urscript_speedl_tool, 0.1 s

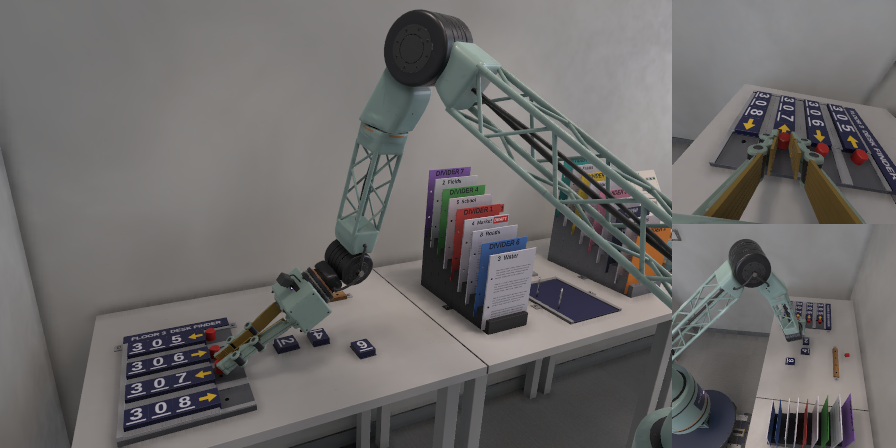R -234 585 836, -78 55 -30, -39 -4 92, 21. Base. Camera 639, 0 31 95, 100 0 0

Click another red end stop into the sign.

speedl(in_tool([-0.019, -0.003, 0.018, 0.00, 0.00, 0.00]), a=5)
rq_move(255)
set_base([0.000, 0.000, 0.00])
